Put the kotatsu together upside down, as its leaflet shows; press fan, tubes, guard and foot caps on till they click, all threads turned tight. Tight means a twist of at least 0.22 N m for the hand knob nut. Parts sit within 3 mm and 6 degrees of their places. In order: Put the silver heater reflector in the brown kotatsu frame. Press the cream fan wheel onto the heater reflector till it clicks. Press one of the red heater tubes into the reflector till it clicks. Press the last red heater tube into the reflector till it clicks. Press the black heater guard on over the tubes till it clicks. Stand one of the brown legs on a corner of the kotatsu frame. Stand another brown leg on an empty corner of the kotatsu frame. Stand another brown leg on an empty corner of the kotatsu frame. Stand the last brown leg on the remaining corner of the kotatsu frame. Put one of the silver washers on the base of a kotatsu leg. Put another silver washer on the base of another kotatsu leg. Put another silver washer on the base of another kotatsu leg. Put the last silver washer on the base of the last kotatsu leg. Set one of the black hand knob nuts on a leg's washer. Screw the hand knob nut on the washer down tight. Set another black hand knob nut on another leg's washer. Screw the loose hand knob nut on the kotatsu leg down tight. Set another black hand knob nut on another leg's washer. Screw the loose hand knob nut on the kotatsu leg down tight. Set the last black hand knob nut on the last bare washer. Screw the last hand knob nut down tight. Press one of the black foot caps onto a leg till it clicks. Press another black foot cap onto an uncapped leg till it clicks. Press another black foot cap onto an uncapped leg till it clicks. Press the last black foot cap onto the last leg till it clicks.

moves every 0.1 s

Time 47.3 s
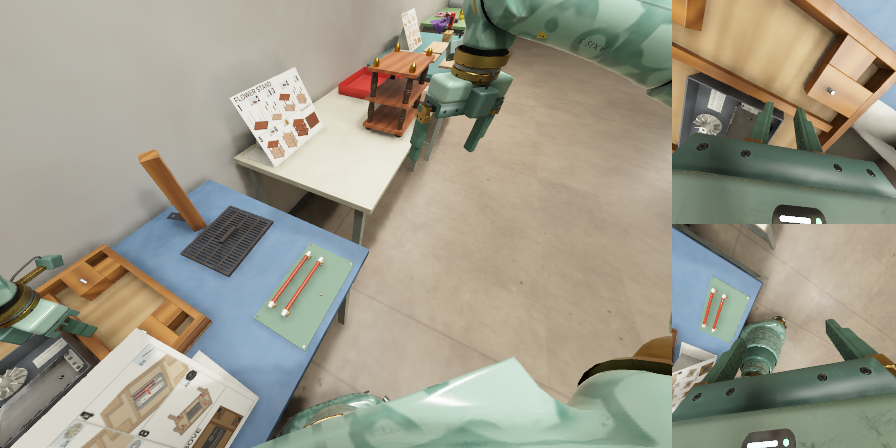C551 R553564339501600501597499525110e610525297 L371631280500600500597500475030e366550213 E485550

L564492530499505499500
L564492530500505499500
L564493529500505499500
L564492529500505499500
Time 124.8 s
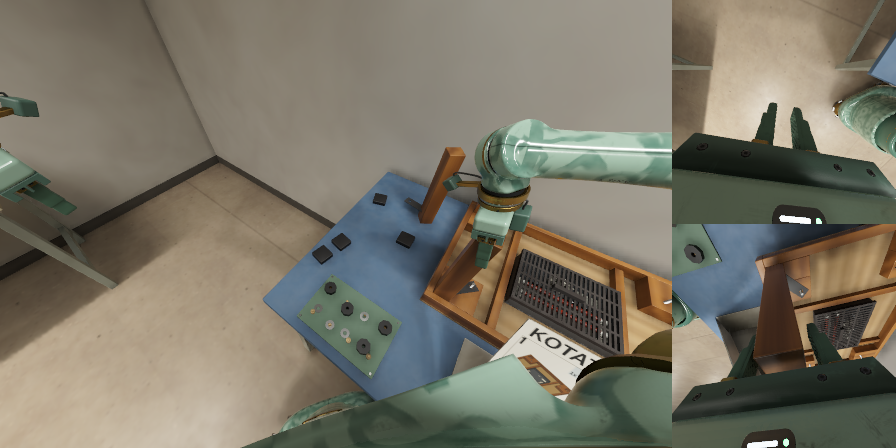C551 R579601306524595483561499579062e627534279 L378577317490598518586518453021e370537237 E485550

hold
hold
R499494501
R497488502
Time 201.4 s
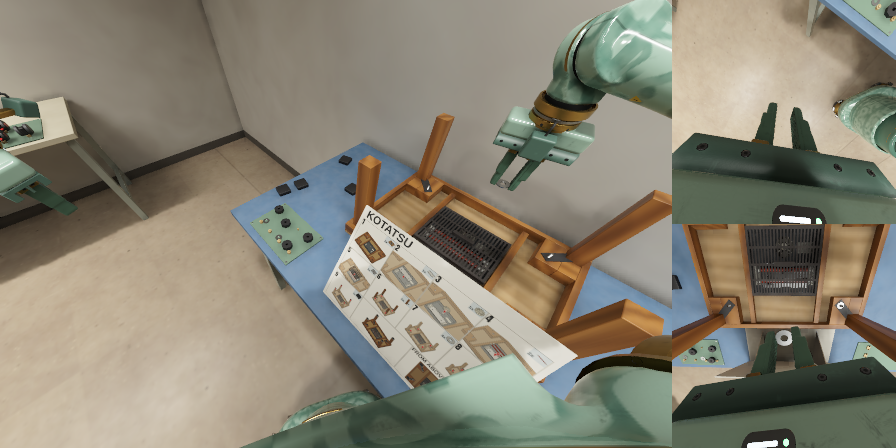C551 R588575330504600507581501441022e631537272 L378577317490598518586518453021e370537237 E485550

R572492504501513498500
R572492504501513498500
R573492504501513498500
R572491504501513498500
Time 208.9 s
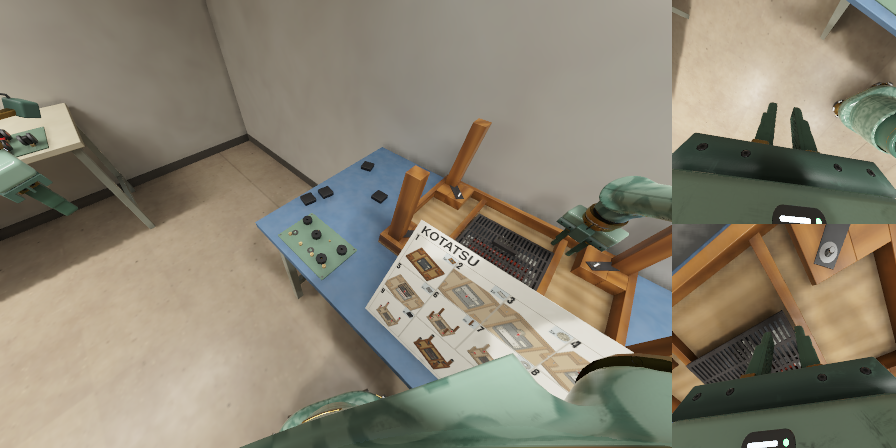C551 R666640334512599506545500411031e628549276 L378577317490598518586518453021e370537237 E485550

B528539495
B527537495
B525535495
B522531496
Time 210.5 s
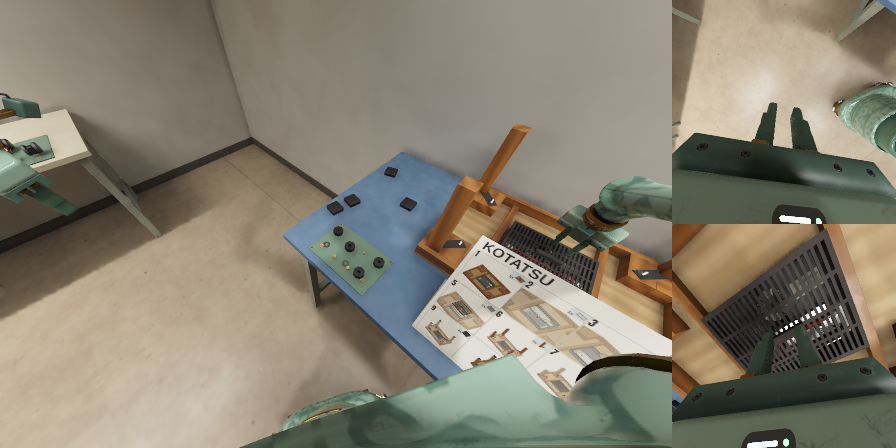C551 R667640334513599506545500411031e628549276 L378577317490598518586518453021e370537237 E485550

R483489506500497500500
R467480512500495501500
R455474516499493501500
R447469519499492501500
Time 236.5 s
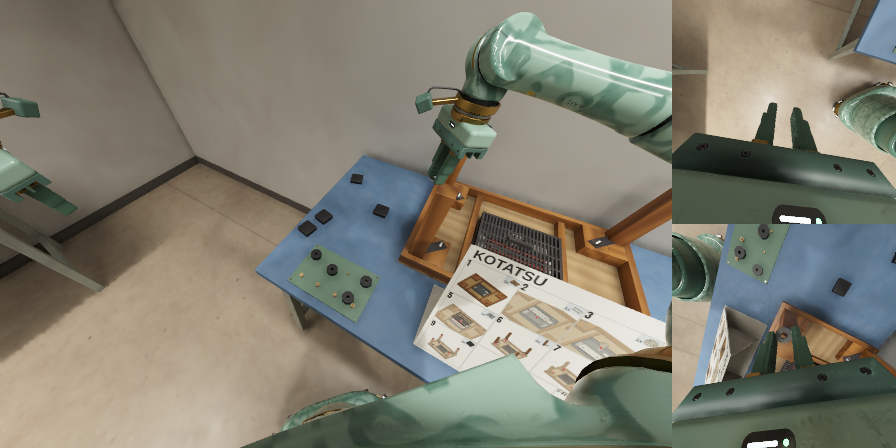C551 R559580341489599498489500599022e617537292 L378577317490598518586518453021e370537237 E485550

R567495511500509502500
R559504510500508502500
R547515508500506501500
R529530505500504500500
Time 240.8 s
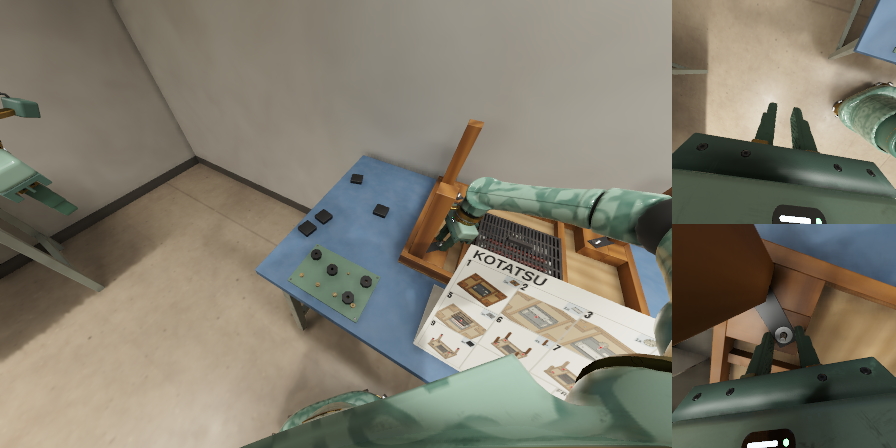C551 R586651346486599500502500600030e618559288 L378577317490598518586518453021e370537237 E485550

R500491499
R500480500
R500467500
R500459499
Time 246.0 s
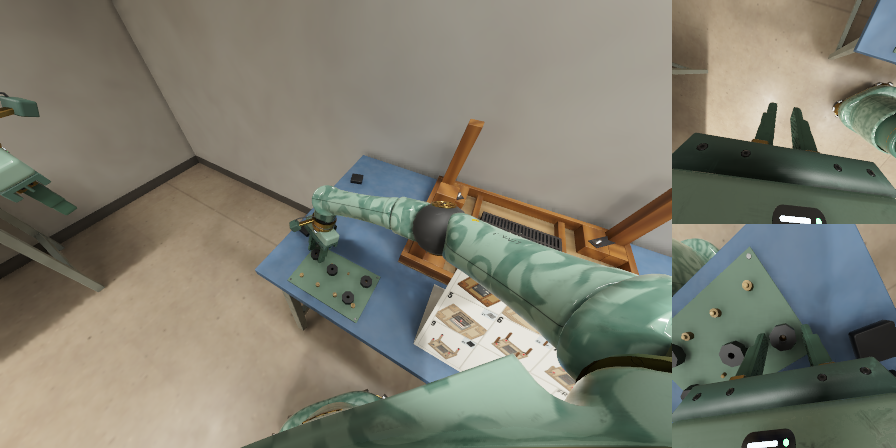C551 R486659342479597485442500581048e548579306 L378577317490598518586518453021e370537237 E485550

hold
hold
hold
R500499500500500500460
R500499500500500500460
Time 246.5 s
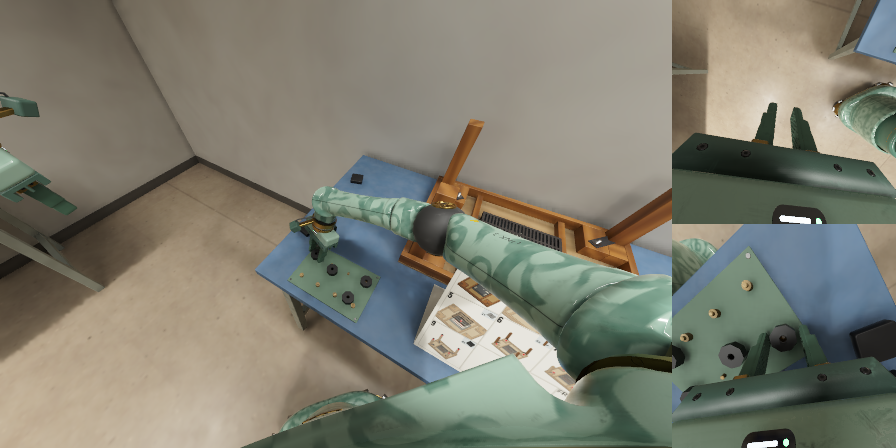C551 R486660342479597485442500582033e548580306 L378577317490598518586518453021e370537237 E485550

R500499500500500501460
hold
R501500500500500500500
hold
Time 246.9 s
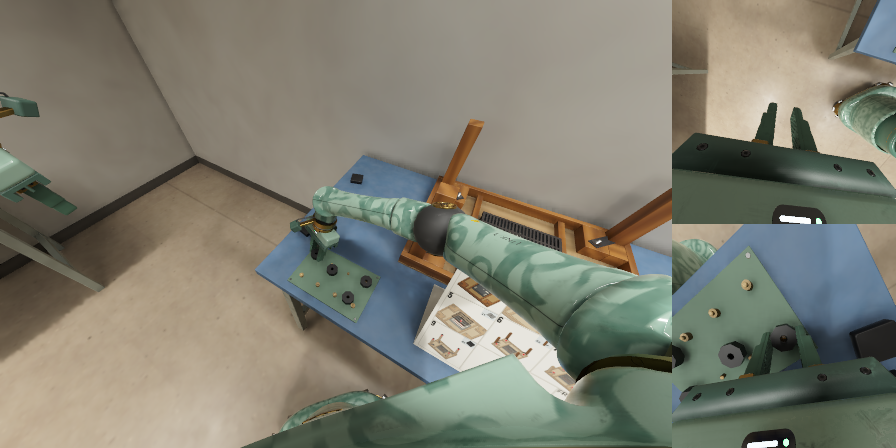C551 R486660342479597485442500582033e548580306 L378577317490598518586518453021e370537237 E485550

hold
R500493499
R500484499
R500473500
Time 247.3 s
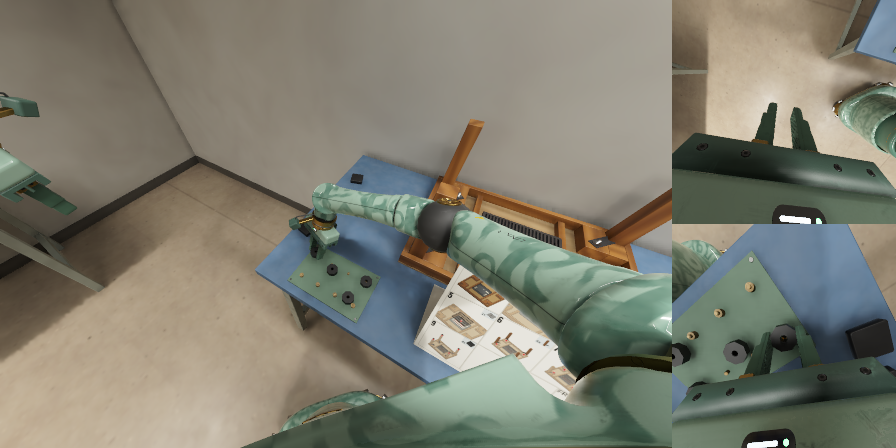C551 R486655342479597486442500582033e550579306 L378577317490598518586518453021e370537237 E485550

R501465500
R502452501e518476513
R507443503499499500500e521470514
R520446509499497500500
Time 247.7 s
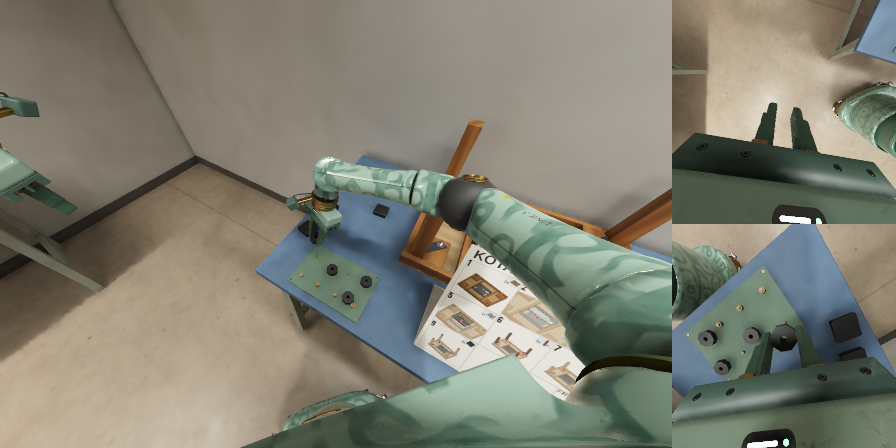C551 R488636343479597486442499581033e558570311 L378577317490598518586518453021e370537237 E485550

R534455517499495500500
R548465524499494500500
R555473528499493500500
R558476530500493500500
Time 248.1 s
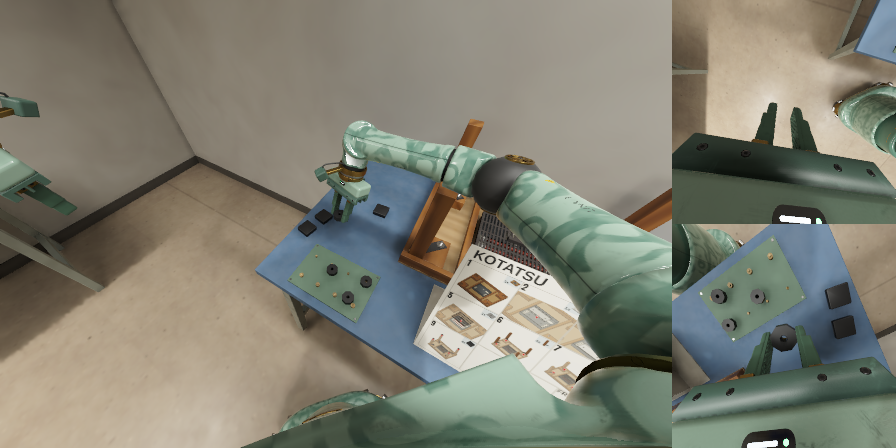C551 R508622353480597483435500576033e570562313 L378577317490598518586518453021e370537237 E485550

R558476531500493500500
R558477530500493500500
R558477530500493500500
R558477530500493500500
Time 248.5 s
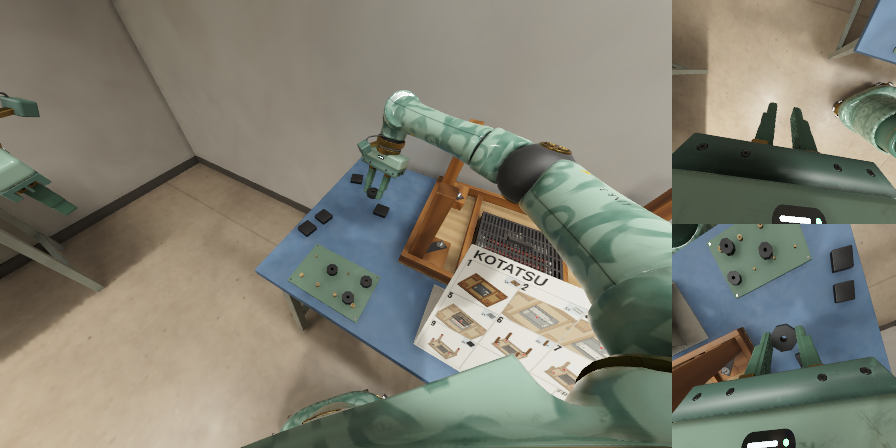C551 R532613365482596481428500569033e578556313 L378577317490598518586518453021e370537237 E485550

R558478530501493500500
R560481526501492499500
R561488519501490499500
R559504503501488499500
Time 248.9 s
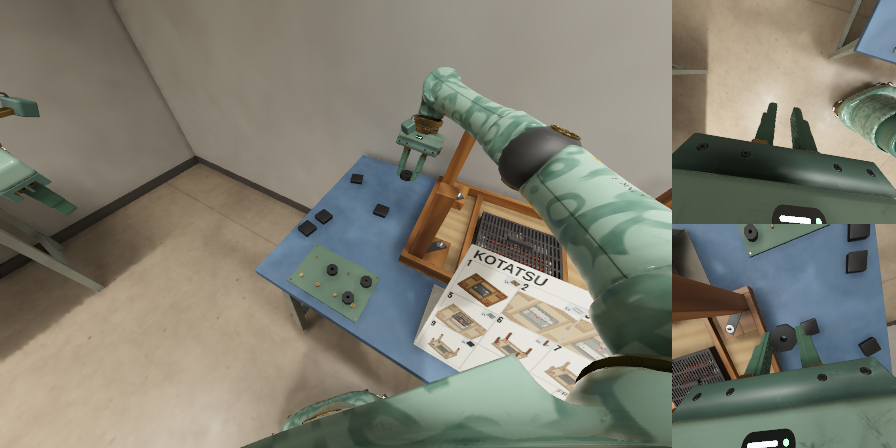C551 R557606375484596479419499559033e577551315 L378577317490598518586518453021e370537237 E485550

R556520486500486499500e536507489
R547535471500485499500e553518479
R538541462500485500500e555522473
R533544458500485500500e549522470
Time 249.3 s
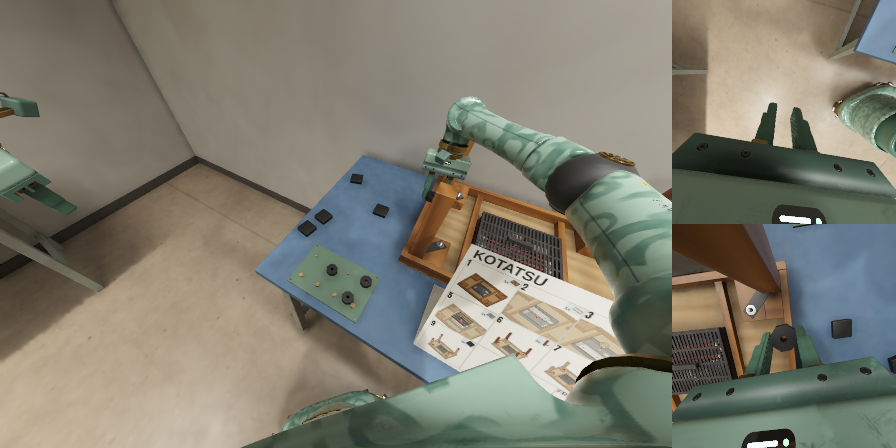C551 R575621362490597477409500540033e595557307 L378577317490598518586518453021e370537237 E485550

R532544457500486500500
R529541460500487501500
R525535467500489501500
R517529478499492500500
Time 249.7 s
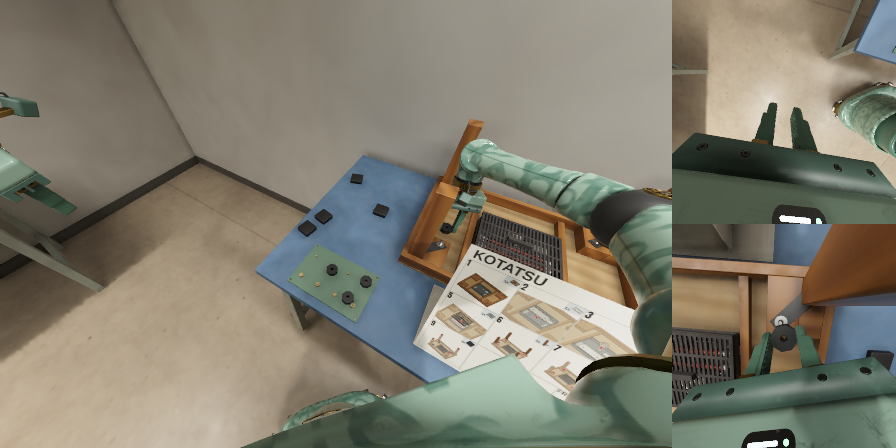C551 R586637347494597475403500524033e609563295 L378577317490598518586518453021e370537237 E485550

R509523488
R503514495
R501504499501500500500
hold
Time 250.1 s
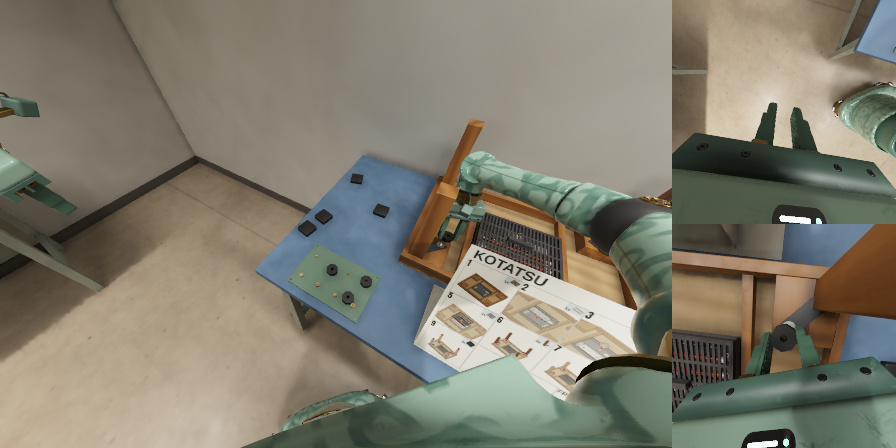C551 R587642345494597475402500522033e610566293 L378577317490598518586518453021e370537237 E485550

hold
hold
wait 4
R497502499
R495504498
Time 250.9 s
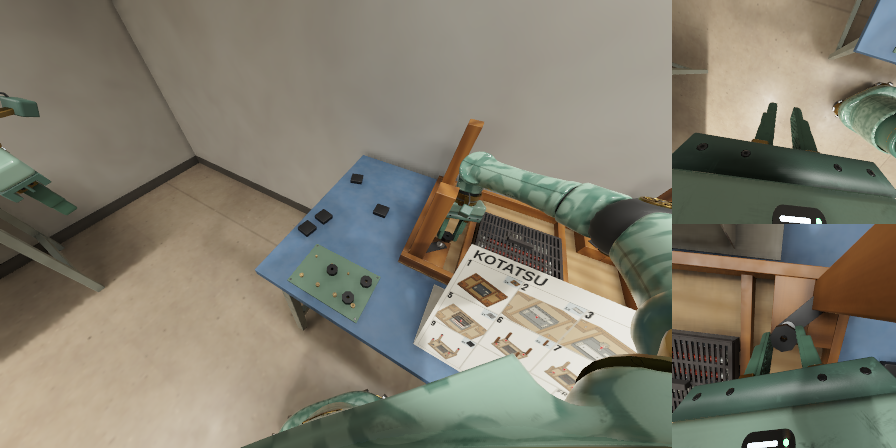C551 R587642345494597475402500522033e610566293 L378577317490598518586518453021e370537237 E485550

R495506497
R497506498
R499508499
R500509500
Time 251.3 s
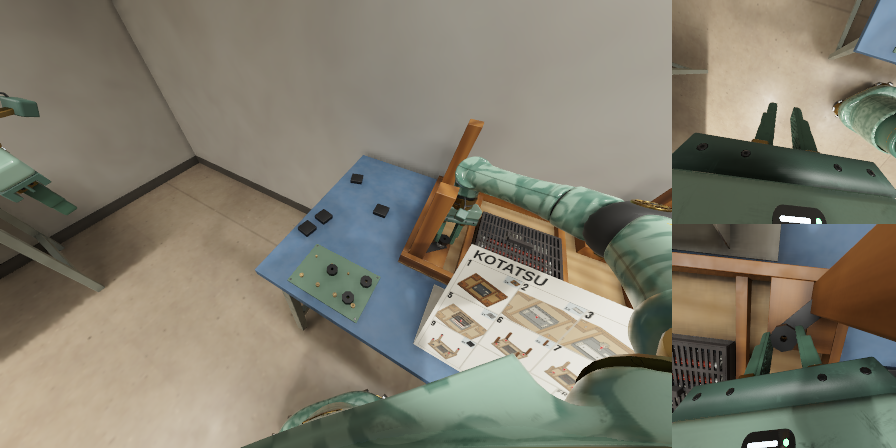C551 R585646345494597475402500521033e609567293 L378577317490598518586518453021e370537237 E485550

R500508500
R500505499
R500503499
hold
hold
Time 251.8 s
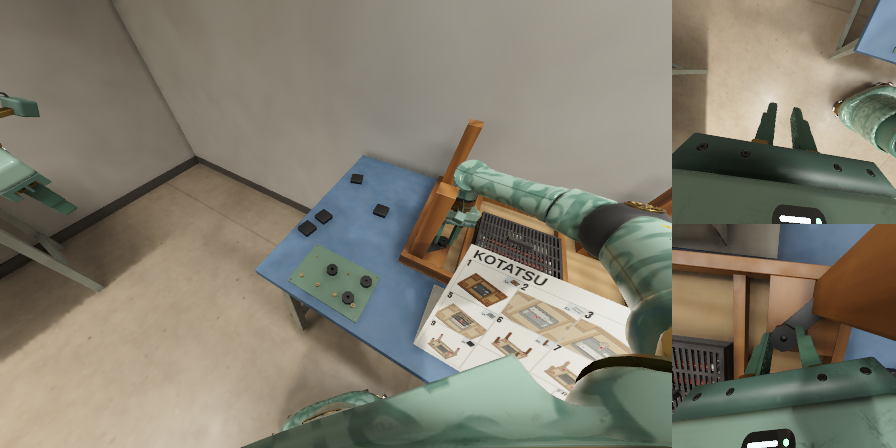C551 R586647345494597475402500522033e609569294 L378577317490598518586518453021e370537237 E485550

hold
R499501499500524500504
R499500500500549500500
R499500500500562500500
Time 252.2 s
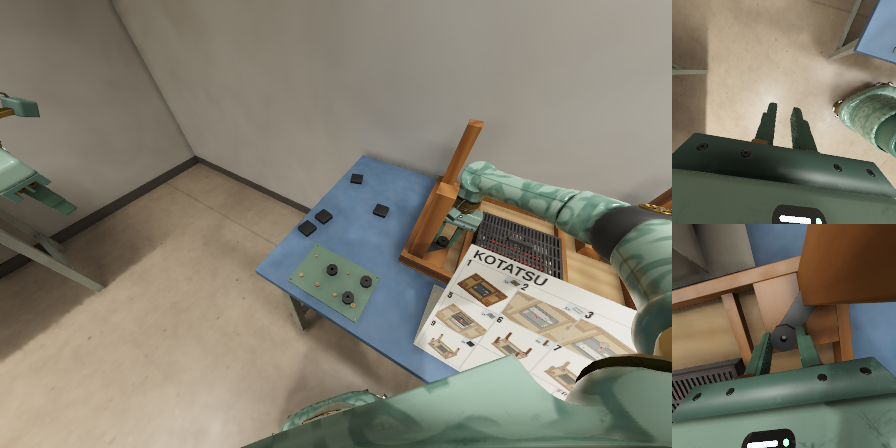C551 R585647345484597480421500561033e611568292 L378577317490598518586518453021e370537237 E485550

R499500500500563500500e521489484
R499500500500562500500
R500500501499563500500
R500500501499562500500
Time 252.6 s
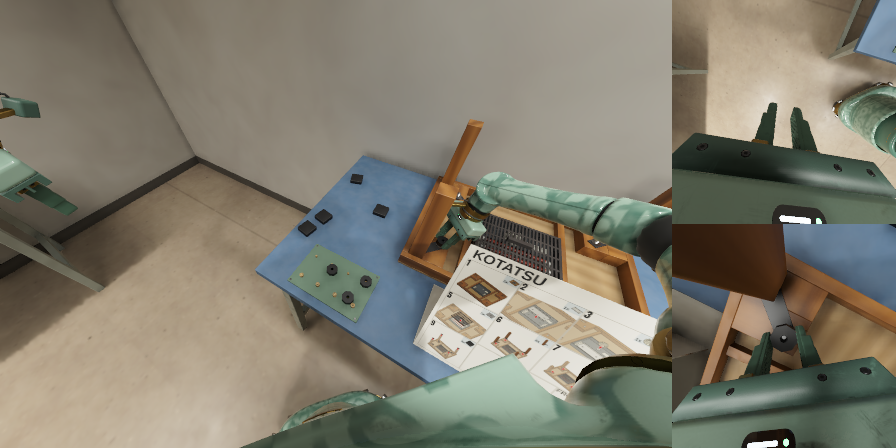C551 R585648345475597497487500599033e619564285 L378577317490598518586518453021e370537237 E485550

R501500501499563500500
R501500500499561500500
R501500500499558500500
R501500500499538501500
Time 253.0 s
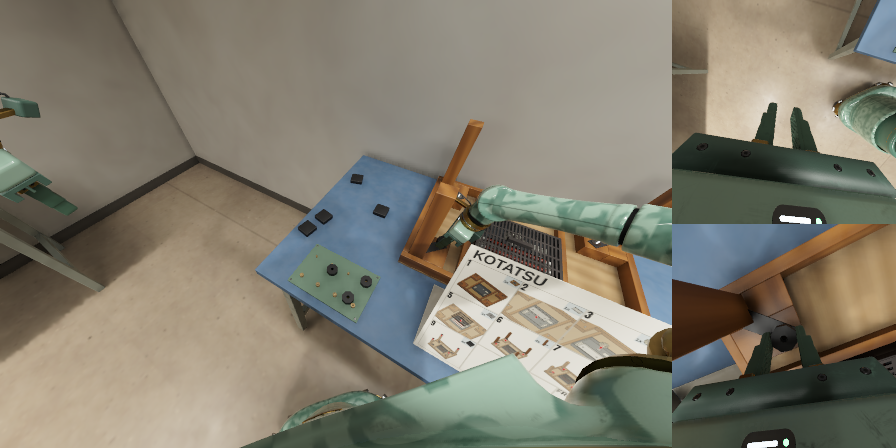C551 R585648346483597519573499568033e625560279 L378577317490598518586518453021e370537237 E485550

R500500500499513501512
R500500499499482500500
R500500499499456500500
R500500499500442501500
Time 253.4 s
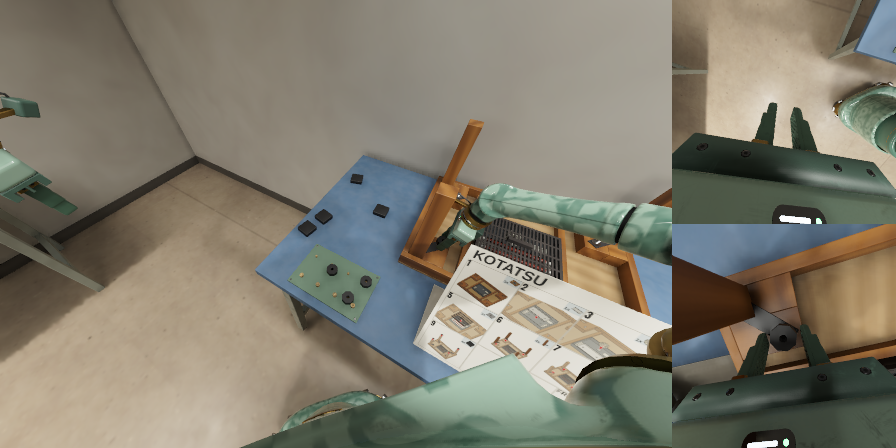C551 R585648345478597512546500589045e624561280 L378577317490598518586518453021e370537237 E485550

R499499499500438501500
R499499499500437501500e484509518
R499499499500437500500
R499500499501437500500
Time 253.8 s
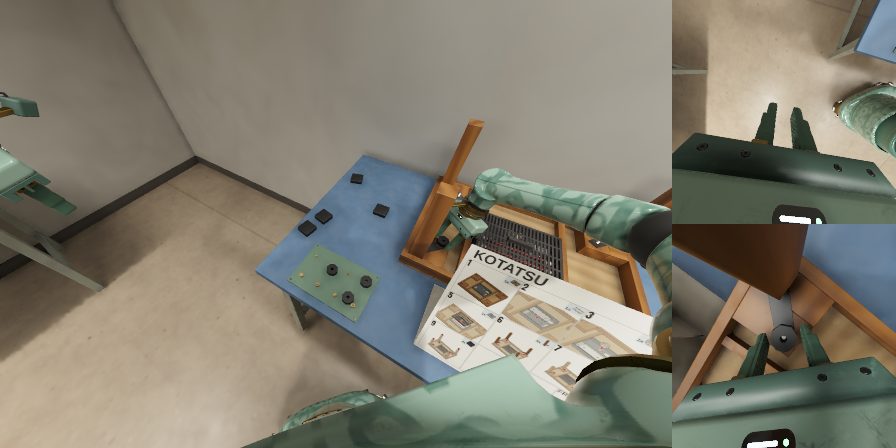C551 R585647345476597492470501595045e618564286 L378577317490598518586518453021e370537237 E485550

R500500498501438500500
R501500498500438500500
R501499499500439500500
R500500500500458500500
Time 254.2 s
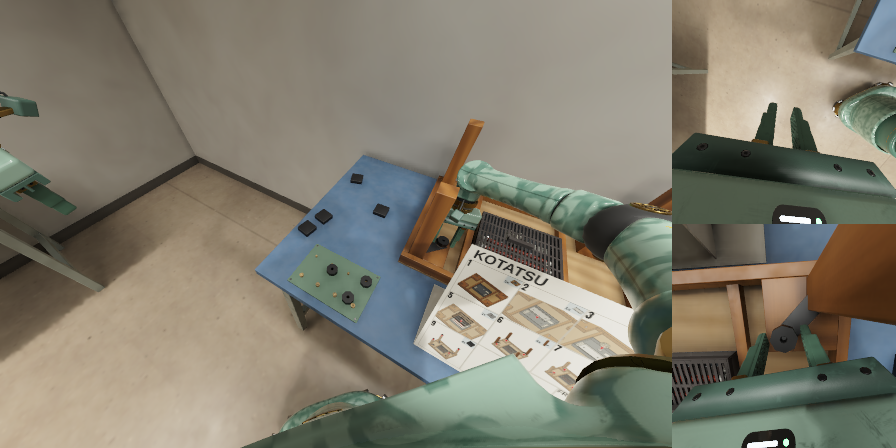C551 R585647344490596476407500537045e610568293 L378577317490598518586518453021e370537237 E485550

R500500500501483500484
R500500499500516500500e504496498
R499499500500544500500
R499499500500560499491
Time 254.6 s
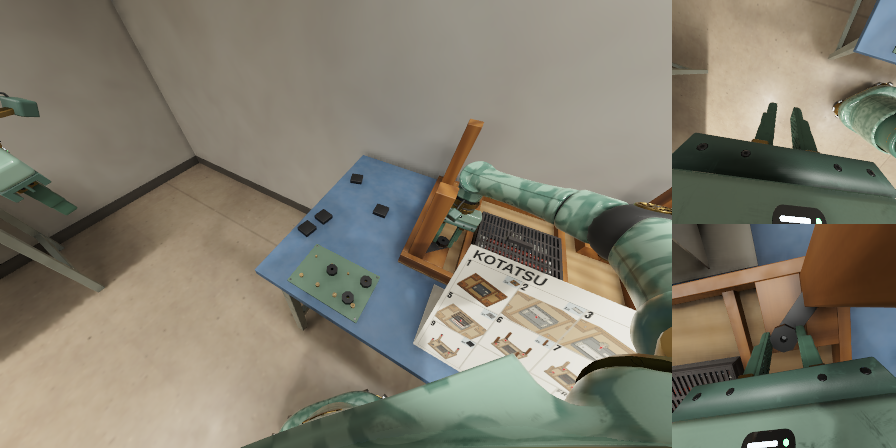C551 R585648345485597479418500557034e611568292 L378577317490598518586518453021e370537237 E485550

R499499500500563499500
R500499501499563500500
R500499501499562500500
R500499501499563500500e518486484
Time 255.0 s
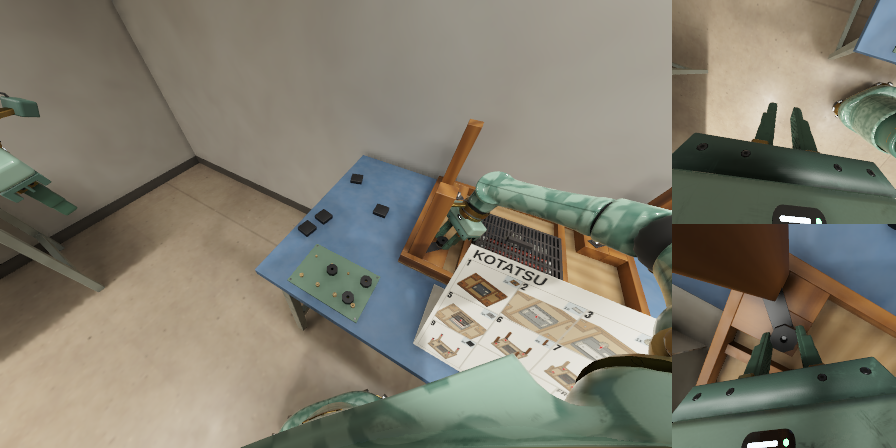C551 R585648345475597499495500600034e619564285 L378577317490598518586518453021e370537237 E485550

R501500501499562500500
R501500500499561500500
R502500500499560500500
R501500500499543500500
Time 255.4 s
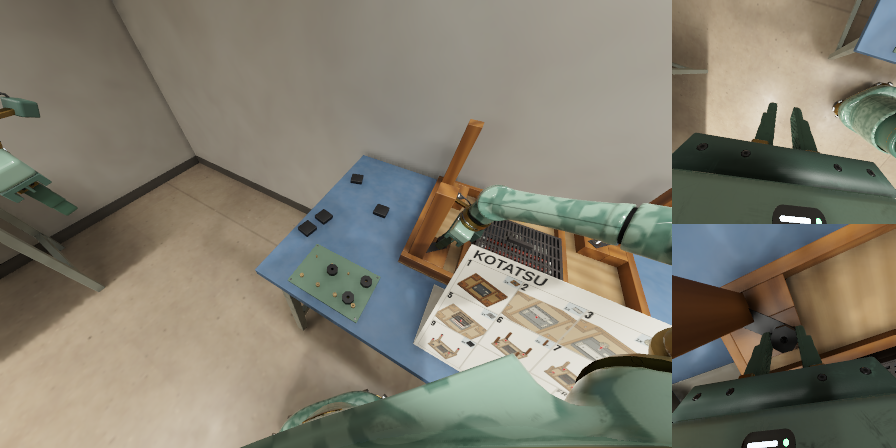C551 R585648346483597519572499570033e624560279 L378577317490598518586518453021e370537237 E485550

R501500499499519500512
R501500499499488500500
R500500498499461500500
R499499499500444501500
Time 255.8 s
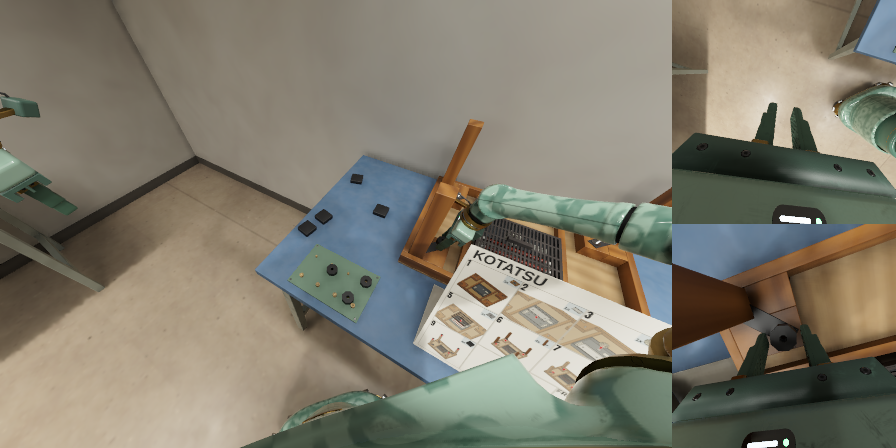C551 R585648345479597512550500586045e624560280 L378577317490598518586518453021e370537237 E485550

R499499499500438501500
R499499499500437501500
R499499499500436501500e481510519
R500500498501438500500
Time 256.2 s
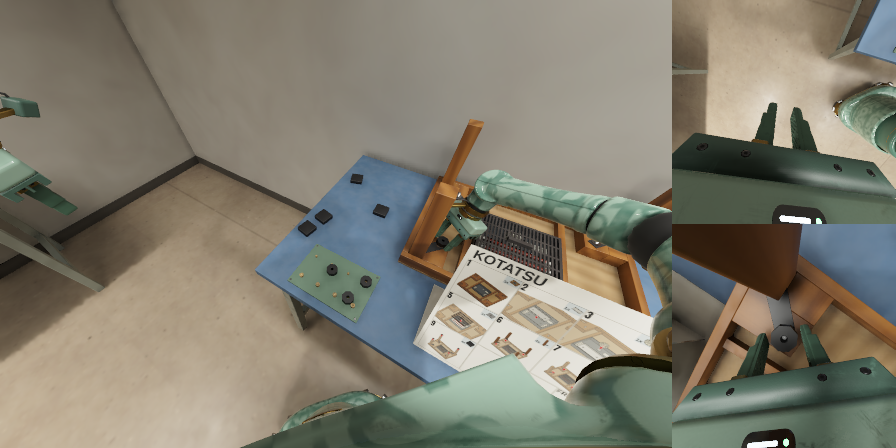C551 R585648345476597490464500593045e618565286 L378577317490598518586518453021e370537237 E485550

R500499499501438500500
R500500499500437500500
R501500499500438500500
R501500499501452500500
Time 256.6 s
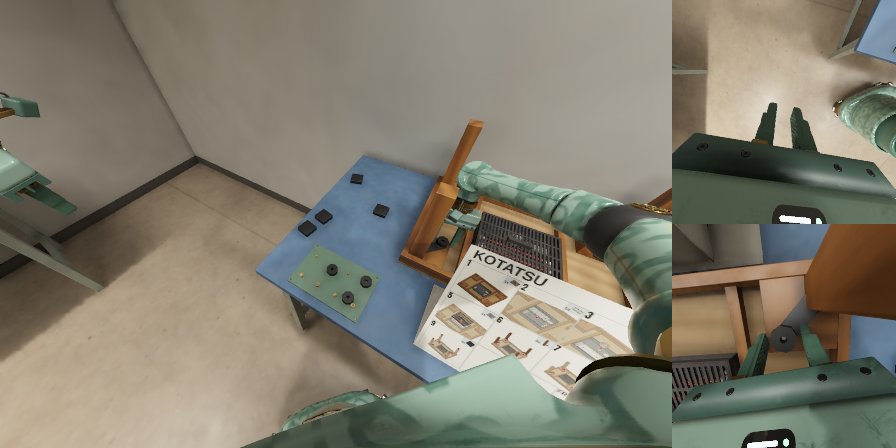C551 R585648344491596475405500532045e610568293 L378577317490598518586518453021e370537237 E485550

R501499500501477500483
R500499500500510500500e502496500
R499500500500540499500
R499500500500557499500
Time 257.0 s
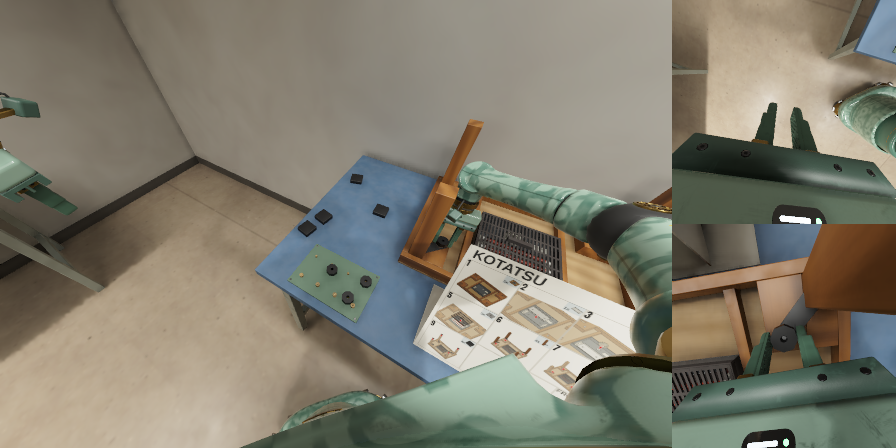C551 R585648345486597479416500554035e610568293 L378577317490598518586518453021e370537237 E485550

R499500500499562500500
R500500501499562500500
R500500501499562499490
R501500501499562499500
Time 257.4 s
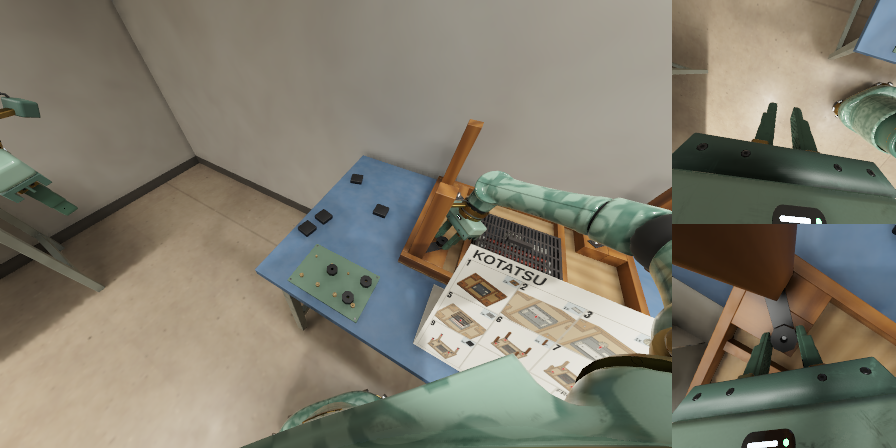C551 R585648345475597498490499599034e619565285 L378577317490598518586518453021e370537237 E485550

R501500501499563500500e517486484
R501500501499562500500
R502500500499561500500
R501500500499547501500
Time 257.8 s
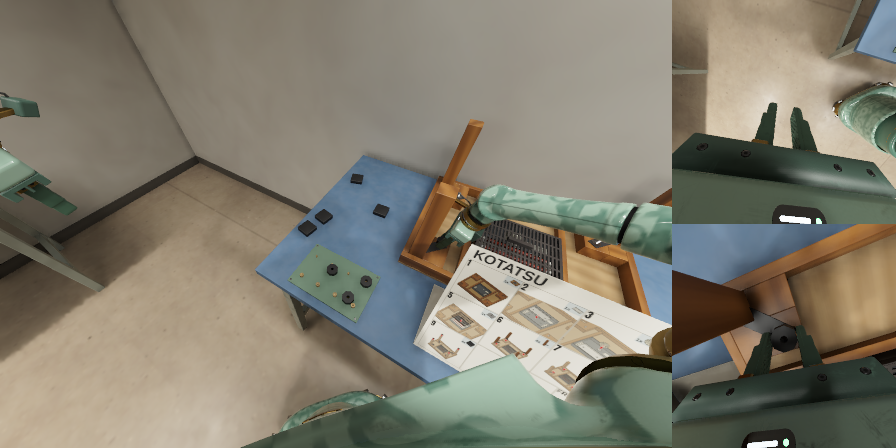C551 R585648346482597519570499572034e624560280 L378577317490598518586518453021e370537237 E485550

R501500500499523501500
hold
R501500499499501500500
hold
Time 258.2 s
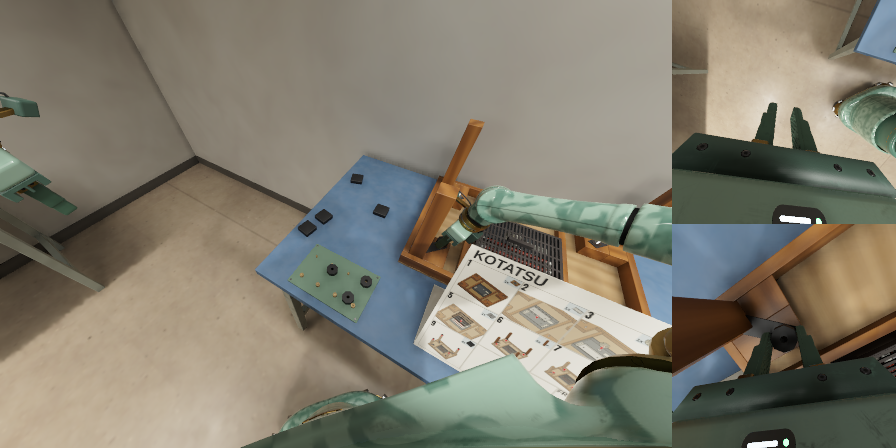C551 R585648346484597520577499564034e625559279 L378577317490598518586518453021e370537237 E485550

hold
hold
R500500499500476500511
R500500499500452500500
R499499499500440501500
